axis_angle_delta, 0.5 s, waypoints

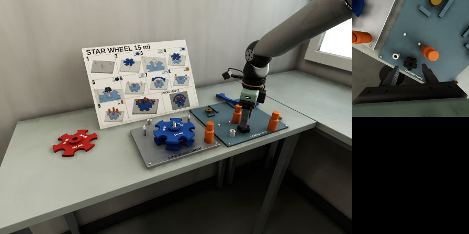R 570 -207 53, 0 0 -100, 26 -96 0, 61. Base. Camera 336 399 422, 58 -63 -51, -73 -68 0

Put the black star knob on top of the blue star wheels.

position: 0.0 0.1 -3.4; rotation: -0.40 -0.69 -0.60 0.2
base: 0.0 0.0 0.0
